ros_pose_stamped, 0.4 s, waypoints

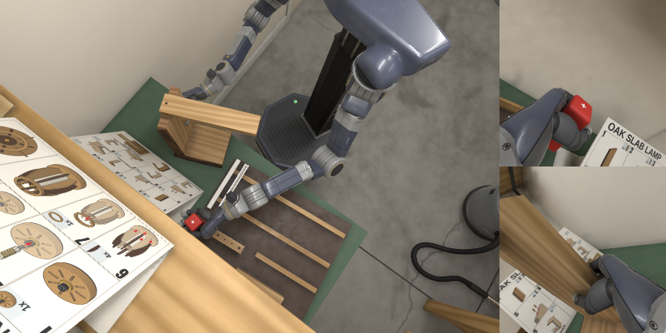R 599 -64 1008, 66 71 -24, 73 -68 0, 22, tips 15 27 124, 21 64 125, 4 64 125, -12 64 122, -27 64 109. L 742 276 1091, 74 -63 -24, -65 -76 -1, 9, tips 15 -28 122, 21 -57 122, 5 -47 122, -13 -52 121, -27 -69 108. Base. Camera 594 440 2103, -11 -21 -97, -87 49 0
right_pose: {position: {x: 0.5988, y: -0.0642, z: 1.0082}, orientation: {x: -0.722, y: -0.317, z: -0.565, w: 0.245}}
right_gripper: {position: 0.0219}
right_thumb: {thumb_x: 0.0155, thumb_y: 0.0269, thumb_z: 0.1241}
right_index: {index_x: 0.0208, index_y: 0.0636, index_z: 0.1253}
right_middle: {middle_x: 0.0043, middle_y: 0.0641, middle_z: 0.1252}
right_ring: {ring_x: -0.0123, ring_y: 0.0642, ring_z: 0.1215}
right_little: {little_x: -0.0273, little_y: 0.0638, little_z: 0.1088}
left_pose: {position: {x: 0.7418, y: 0.2757, z: 1.0909}, orientation: {x: 0.738, y: -0.276, z: 0.580, w: 0.208}}
left_gripper: {position: 0.0089}
left_thumb: {thumb_x: 0.0152, thumb_y: -0.0280, thumb_z: 0.1222}
left_index: {index_x: 0.0207, index_y: -0.0573, index_z: 0.1225}
left_middle: {middle_x: 0.0050, middle_y: -0.0466, middle_z: 0.1220}
left_ring: {ring_x: -0.0126, ring_y: -0.0524, ring_z: 0.1209}
left_little: {little_x: -0.0274, little_y: -0.0693, little_z: 0.1085}
base: {forward: 0.0000, left: 0.0000, turn_left: 0.000}

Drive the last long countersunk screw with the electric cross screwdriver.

right_pose: {position: {x: 0.5988, y: -0.0646, z: 1.0084}, orientation: {x: -0.723, y: -0.314, z: -0.564, w: 0.245}}
right_gripper: {position: 0.0070}
right_thumb: {thumb_x: 0.0202, thumb_y: 0.0601, thumb_z: 0.1110}
right_index: {index_x: 0.0201, index_y: 0.0458, index_z: 0.1190}
right_middle: {middle_x: 0.0046, middle_y: 0.0552, middle_z: 0.1219}
right_ring: {ring_x: -0.0118, ring_y: 0.0592, ring_z: 0.1198}
right_little: {little_x: -0.0266, little_y: 0.0617, little_z: 0.1090}
left_pose: {position: {x: 0.7414, y: 0.2758, z: 1.0848}, orientation: {x: 0.739, y: -0.275, z: 0.578, w: 0.209}}
left_gripper: {position: 0.0000}
left_thumb: {thumb_x: 0.0146, thumb_y: -0.0501, thumb_z: 0.1162}
left_index: {index_x: 0.0207, index_y: -0.0514, index_z: 0.1215}
left_middle: {middle_x: 0.0050, middle_y: -0.0450, middle_z: 0.1214}
left_ring: {ring_x: -0.0116, ring_y: -0.0483, ring_z: 0.1199}
left_little: {little_x: -0.0267, little_y: -0.0664, little_z: 0.1083}
base: {forward: 0.0001, left: 0.0000, turn_left: 0.000}
